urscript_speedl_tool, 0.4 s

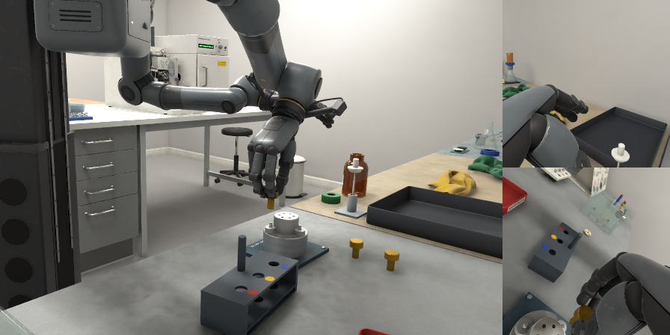R 50 206 769, 0 100 0, -60 0 -80, 19, tips 16 29 124, 25 64 125, 6 65 125, -13 42 59. L 163 122 1129, 45 64 -62, -89 32 -32, 96, tips 17 13 122, 29 -106 123, 6 -107 125, -18 -107 121. Base. Camera 337, 1 21 98, 100 -4 0

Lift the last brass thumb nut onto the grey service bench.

speedl(in_tool([0.000, 0.001, -0.005, 0.00, 0.00, 0.00]), a=5) # right
rq_move(244) # right
set_thumb([0.003, 0.008, -0.003]) # right
set_index([0.000, -0.005, -0.002]) # right
set_middle([0.000, -0.003, -0.001]) # right
set_ring([0.000, -0.002, 0.004]) # right
speedl(in_tool([0.000, 0.000, 0.000, 0.00, 0.00, 0.00]), a=5) # left
rq_move(0) # left
set_thumb([0.000, 0.000, 0.000]) # left
set_index([0.000, 0.000, 0.000]) # left
set_middle([0.000, 0.000, 0.000]) # left
set_ring([0.000, 0.000, 0.000]) # left
set_base([0.000, 0.000, 0.000])
